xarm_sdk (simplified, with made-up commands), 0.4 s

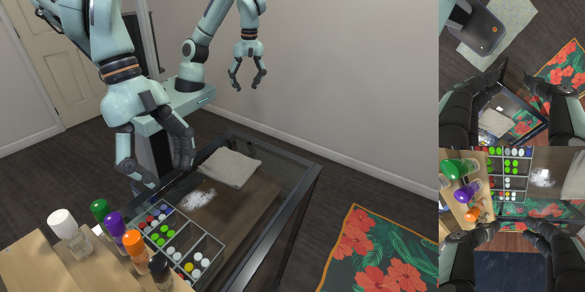R 693 -516 1181, 37 0 -93, 2 100 1, 46, tips 0 -35 177, 15 33 178, -15 34 178. L 497 65 1111, 0 0 -100, 71 71 0, 46, tips 0 35 177, 15 -34 178, -15 -33 178. Camera 973 -700 1487, -50 61 -61, 78 63 -1
right.set_servo_cartesian([693.3, -516.1, 1181.5, 179.6, 21.7, 179.0])
right.set_gripper_position(257)
right.move_thumb(0.0, -34.9, 176.7)
right.move_index(15.2, 33.4, 178.2)
right.move_middle(-15.2, 33.8, 177.9)
left.set_servo_cartesian([497.3, 64.7, 1111.1, 179.9, 0.0, 134.9])
left.set_gripper_position(256)
left.move_thumb(0.0, 34.9, 176.8)
left.move_index(15.2, -33.5, 177.9)
left.move_middle(-15.2, -33.4, 178.4)

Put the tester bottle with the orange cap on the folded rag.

right.set_servo_cartesian([710.6, -614.6, 1157.1, 179.9, 22.1, 180.1])
right.set_gripper_position(258)
right.move_thumb(0.0, -35.5, 176.9)
right.move_index(15.2, 33.8, 178.3)
right.move_middle(-15.2, 34.2, 177.8)
left.set_servo_cartesian([497.7, 64.5, 1110.8, 179.9, 0.0, 134.8])
left.set_gripper_position(259)
left.move_thumb(0.0, 35.0, 176.8)
left.move_index(15.2, -33.3, 178.0)
left.move_middle(-15.2, -33.5, 178.6)
